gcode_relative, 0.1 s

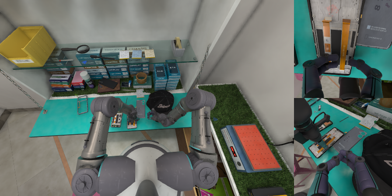R 327 -33 849, 51 57 -65, 74 -67 -1, 0, tips 0 -4 95, 8 -1 96, -8 -1 96. L 317 77 764, -1 0 -100, 2 -100 0, 16, tips 0 14 85, 8 -13 85, -8 -13 85. Camera 48 -4 1528, 52 -3 -86, -6 -100 0

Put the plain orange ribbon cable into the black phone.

T2 G91 G1 X-0.1 Y-0.3 Z-2.8 A0.0 B0.0 C0.0 S15.5
